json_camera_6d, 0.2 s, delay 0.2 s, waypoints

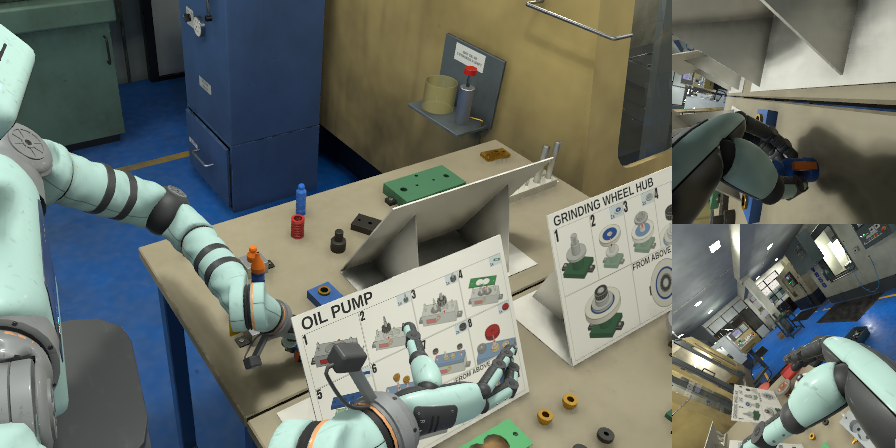R 120 118 637, 23 -51 83, 96 24 -12, 81, tips 13 -10 103, 18 89 104, 3 90 105. L -64 231 1210, -12 52 85, -98 5 -17, 17, tips 13 -23 105, 20 -53 105, 6 -52 105. Base. Camera 1788, 6 -81 -59
{"right": {"position": [0.120, 0.118, 0.637], "rotation": [0.139, -0.829, -0.541, 0.964, 0.238, -0.118], "gripper": 0.081, "thumb": [0.013, -0.010, 0.103], "index": [0.018, 0.089, 0.104], "middle": [0.003, 0.090, 0.105]}, "left": {"position": [-0.064, 0.231, 1.210], "rotation": [0.132, 0.854, -0.503, -0.984, 0.053, -0.167], "gripper": 0.017, "thumb": [0.013, -0.023, 0.105], "index": [0.020, -0.053, 0.105], "middle": [0.006, -0.052, 0.105]}, "base": [0.000, 0.000, 0.000]}

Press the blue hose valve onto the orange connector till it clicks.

{"right": {"position": [0.121, 0.118, 0.637], "rotation": [0.137, -0.831, -0.539, 0.964, 0.237, -0.120], "gripper": 0.081, "thumb": [0.013, -0.010, 0.103], "index": [0.018, 0.089, 0.104], "middle": [0.003, 0.090, 0.105]}, "left": {"position": [-0.062, 0.160, 1.179], "rotation": [0.123, 0.859, -0.497, -0.986, 0.049, -0.160], "gripper": 0.000, "thumb": [0.015, -0.044, 0.098], "index": [0.019, -0.042, 0.102], "middle": [0.005, -0.042, 0.101]}, "base": [0.000, 0.000, 0.000]}
